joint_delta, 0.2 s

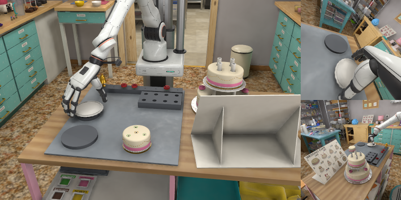R joints 16 29 94 -41 30 42, 724 -231 47, 0 0 -100, 77 -64 0, 136, tips 21 -20 173, 30 154 174, 6 154 175, -17 155 170, -40 152 142. Torso joints 460. Base. Camera 1763 181 694, -86 -11 -50, -12 99 -2

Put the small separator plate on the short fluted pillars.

R500504503493493511500t500500500m500500500 B500500500
